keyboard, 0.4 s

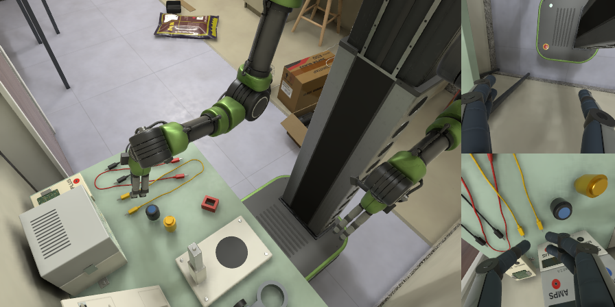R -233 761 435, -25 95 -17, 37 -7 -93, 24, tips 0 -21 146, 12 20 147, -12 20 147. L 392 806 364, -16 98 -11, 79 20 58, 126, tips 0 75 145, 12 -74 147, -12 -74 147. Base. Camera 873, 4 81 59, 100 -4 0

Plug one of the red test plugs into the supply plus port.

R> a19 f22 s9 i4 l5
